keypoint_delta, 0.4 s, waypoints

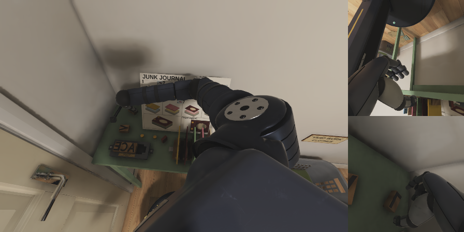R -253 603 500, 24 91 34, -85 3 52, 45, tips 16 5 124, 15 88 125, 6 43 74, -10 40 66, -22 39 59. L -128 692 -79, 28 -5 96, -49 -86 10, 50, tips 15 -14 124, 21 -79 125, 4 -79 125, -12 -80 122, -27 -82 109. Base. Head -49 54. Camera 663, 0 81 59, 100 0 0

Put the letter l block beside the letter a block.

R503512508490501503510498495t500510500i500490500m500500498r500500498l501501499 L500500500498496501502504500t500500500i500500500m500500500r500500500l500500500 B500500500 E500500
